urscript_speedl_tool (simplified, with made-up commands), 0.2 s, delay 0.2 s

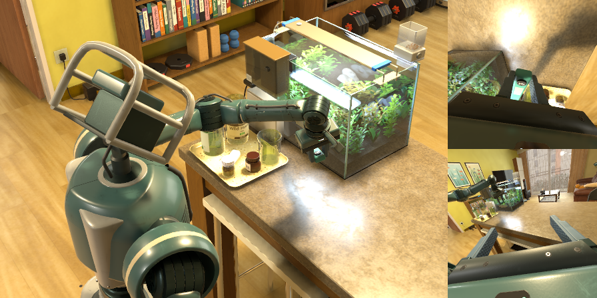R 175 957 711, 38 7 92, 93 -3 -37, 110. L 211 1039 1384, 10 94 33, -94 20 -28, 31. Camera 1207, -3 59 81, 100 5 0

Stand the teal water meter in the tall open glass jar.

right: speedl(in_tool([0.000, 0.000, 0.000, 0.00, 0.00, 0.00]), a=5)
right: rq_move(0)
left: speedl(in_tool([-0.131, 0.020, -0.175, -0.04, 0.30, -0.56]), a=5)
left: rq_move(255)
